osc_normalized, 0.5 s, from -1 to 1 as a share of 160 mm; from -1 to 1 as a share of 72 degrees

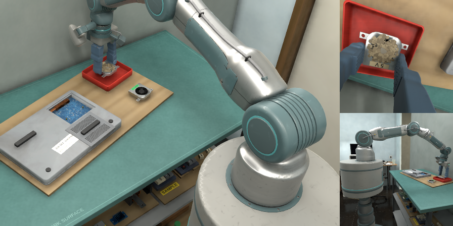R 753 -55 852, -3 9 -100, -22 97 9, 55. Base. Camera -283 661 1818, 51 -53 -67, -66 -75 9

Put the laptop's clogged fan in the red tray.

[0.003, 0.006, -0.141, 0.001, 0.002, 0.000, -0.55, 0.000, 0.000, 0.000]
